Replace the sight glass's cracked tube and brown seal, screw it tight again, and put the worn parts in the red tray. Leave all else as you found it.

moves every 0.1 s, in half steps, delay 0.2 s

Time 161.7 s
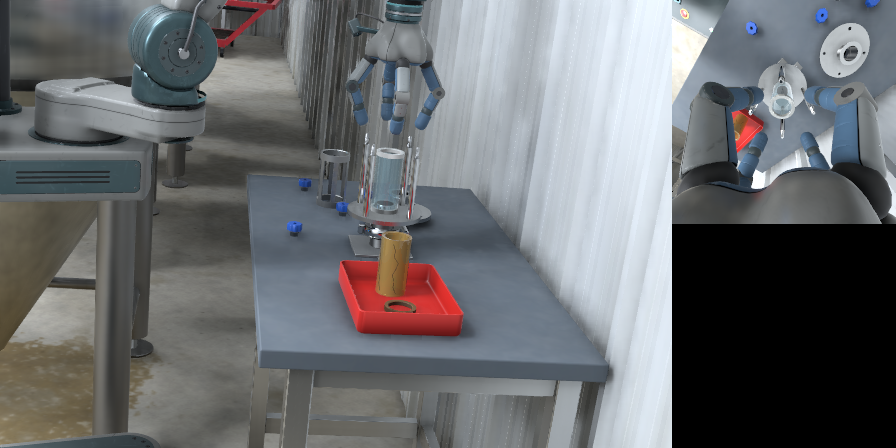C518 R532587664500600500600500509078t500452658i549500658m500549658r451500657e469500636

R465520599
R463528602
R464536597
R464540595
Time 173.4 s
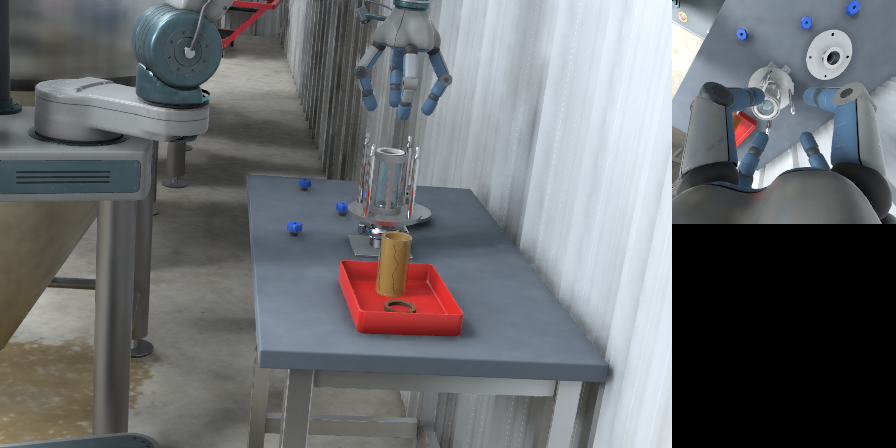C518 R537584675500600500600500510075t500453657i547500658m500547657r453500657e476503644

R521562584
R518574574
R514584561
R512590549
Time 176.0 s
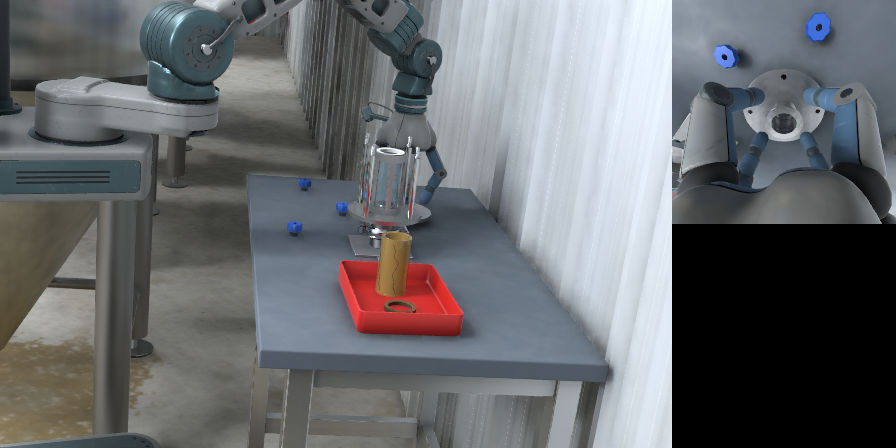C518 R544634704500600500600500510075t500453657i547500658m500547657r453500657e496528670

R500500500
hold
Rt500504500i495500500m500496500r505500500
hold
Rt500504500i495500500m500496500r505500500
Rt500504500i495500500m500496500r505500500
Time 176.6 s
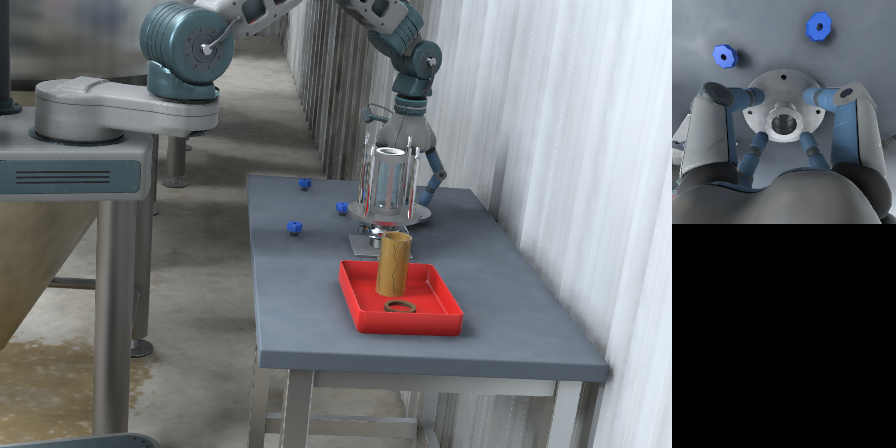C518 R544634704500600500600500510071t500455657i545500658m500546657r455500657e496528669

Rt500504500i495500500m500496500r505500500
Rt500504500i495500500m500496500r505500500
Rt500504500i495500500m500496500r505500500
Rt500504500i495500500m500496500r504500500
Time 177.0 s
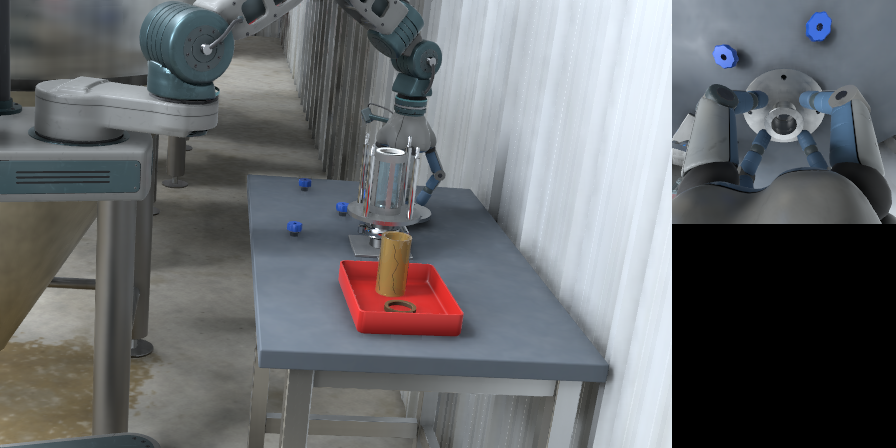C518 R544634704500600500600500510061t500460657i539500658m500541657r461500657e496528669

Rt500504500i495500500m500496500r504500500
Rt500504500i495500500m500496500r504500500
Rt500504500i495500500m500496500r504500500
Rt500504500i495500500m500496500r504500500
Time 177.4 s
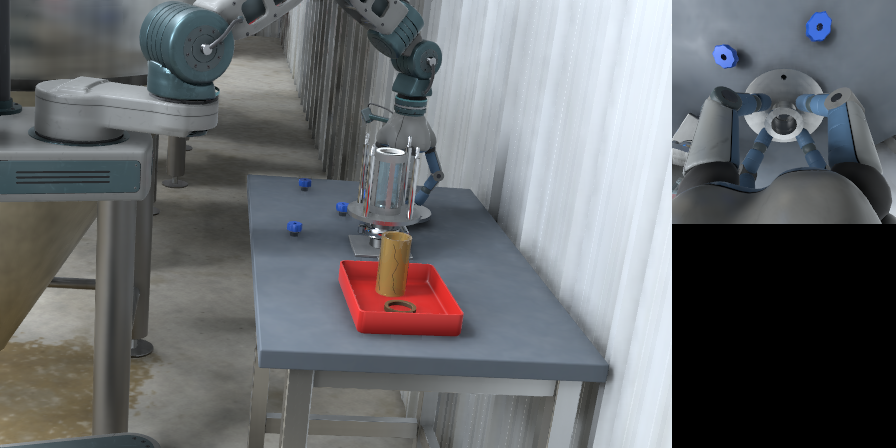C518 R544634704500600500600500510051t500465657i533500658m500536657r466500657e496528669

Rt500504500i495500500m500496500r504500500
Rt500504500i495500500m500496500r504500500
Rt500504500i500500499m500496500r499500500
Rt500499501m500496501r499500500
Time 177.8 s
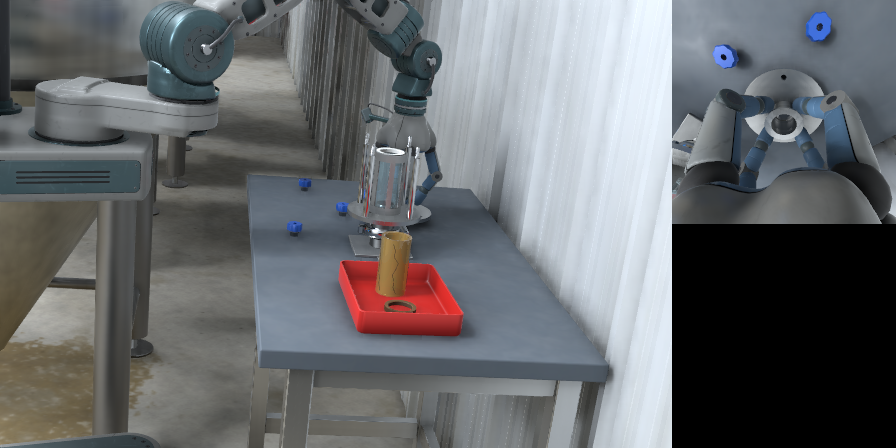C518 R544634704500600500600500510042t500470657i528500658m500531657r470500657e496528669

Rt500500499i497500499m500499500r502500499
Rt500509496i482500493m500487494r516500494
Rt500519491i470500485m500474486r529500486
Rt500523488i463500478m500466480r536500479
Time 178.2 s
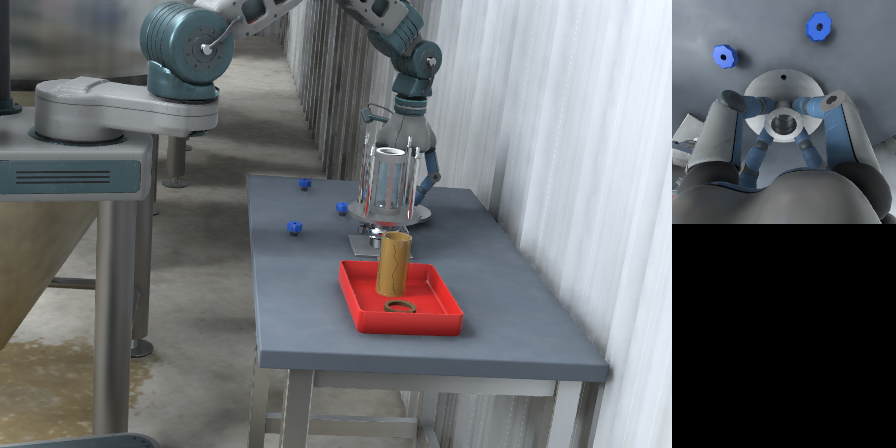C518 R544634704500600500600500510037t500472656i527500657m500528657r472500657e496528670

hold
Rt500520490
R500488500i466500479
R500476500
